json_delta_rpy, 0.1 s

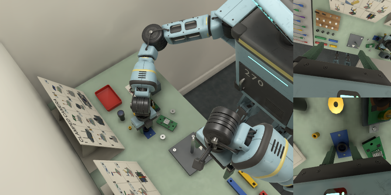R 492 -277 16, 0 0 -100, -100 0 0, 44. L 485 116 405, 0 0 -100, 0 -100 0, 110. Base. Camera 761 294 1208, -26 -50 -83, -81 58 -9

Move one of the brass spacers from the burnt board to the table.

{}
